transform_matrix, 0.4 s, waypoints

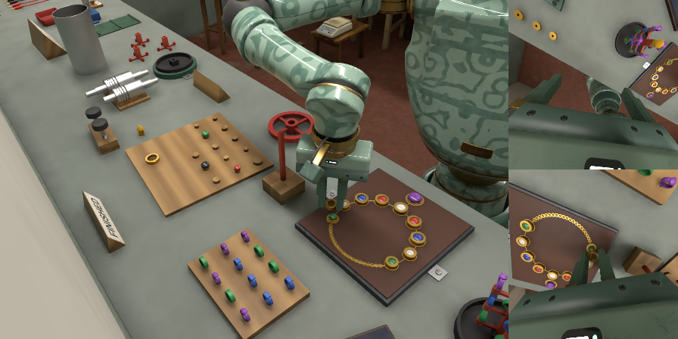R 483 -166 926, 0 0 -100, 30 -95 1, 19. L 457 243 1086, 0 0 -100, 0 -100 0, 110. Base. Camera 944 49 1450, -58 -47 -66, -57 82 -8
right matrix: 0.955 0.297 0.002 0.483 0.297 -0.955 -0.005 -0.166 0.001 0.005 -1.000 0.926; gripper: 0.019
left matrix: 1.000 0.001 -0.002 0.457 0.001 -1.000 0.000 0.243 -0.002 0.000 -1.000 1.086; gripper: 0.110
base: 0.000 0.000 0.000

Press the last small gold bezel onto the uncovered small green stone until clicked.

right matrix: 0.952 0.306 0.000 0.481 0.306 -0.952 -0.002 -0.163 0.000 0.002 -1.000 0.911; gripper: 0.000
left matrix: 1.000 0.001 -0.001 0.457 0.001 -1.000 0.000 0.242 -0.001 0.000 -1.000 1.087
